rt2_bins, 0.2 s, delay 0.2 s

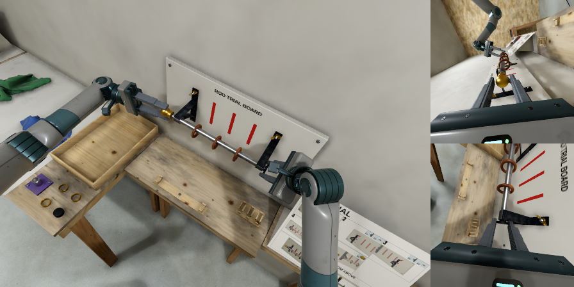R 701 -98 318, 43 45 -78, 86 5 50, 33. L 679 305 319, 19 -98 5, 13 -3 -99, 45. Base. Camera 231 -115 951, 56 25 -79, 56 -82 14

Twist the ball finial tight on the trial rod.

0 128 128 128 128 128 128 209 128 128 128 128 155 123 166 128 128 128
